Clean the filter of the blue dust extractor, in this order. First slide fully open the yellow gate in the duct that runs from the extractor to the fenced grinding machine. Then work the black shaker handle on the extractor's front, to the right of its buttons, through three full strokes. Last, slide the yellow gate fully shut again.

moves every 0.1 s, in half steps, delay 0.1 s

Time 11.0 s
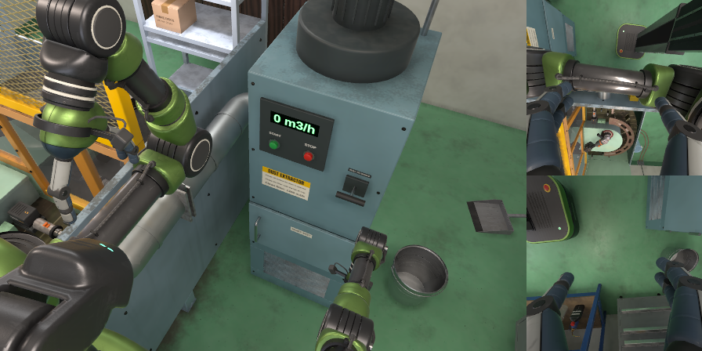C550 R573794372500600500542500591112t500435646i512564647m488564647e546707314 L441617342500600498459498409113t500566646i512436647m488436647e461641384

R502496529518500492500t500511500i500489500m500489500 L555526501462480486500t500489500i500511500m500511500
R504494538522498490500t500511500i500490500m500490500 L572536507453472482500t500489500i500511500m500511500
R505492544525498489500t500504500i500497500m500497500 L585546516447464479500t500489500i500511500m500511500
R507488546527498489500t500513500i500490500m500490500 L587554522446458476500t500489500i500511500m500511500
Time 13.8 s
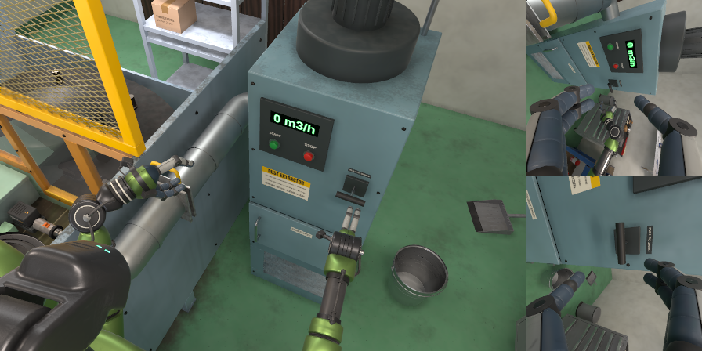C550 R573758417533535588514406532083t500449646i512549647m488549647e530726292 L451688406562547563545413520056t500537646i512464646m488464646e417735306

R494456517527498489500 L392532549494440489500
R494460517525498489500 L401530543496446489500
R495468513520498492500 L417524534498454491500
R496474509518498494500 L431520526500464492500
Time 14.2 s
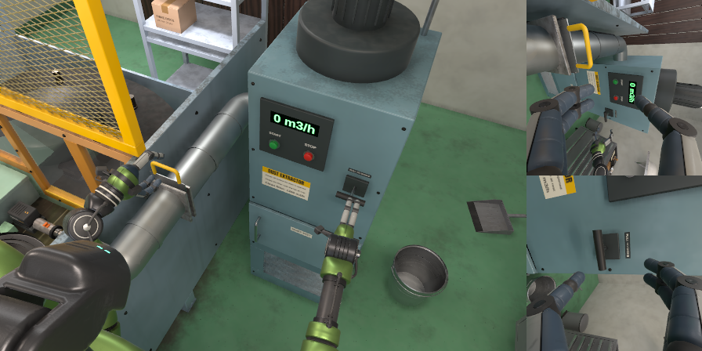C550 R572750421534519592507402517083t500449646i512549647m488549647e529727290 L433694415540546579529412537056t500537646i512464646m488464646e418735297

R497480505513500495500 L449512518499474494500
R498486502509500496500 L467508511501482496500
L480504506500488498500
R500494500
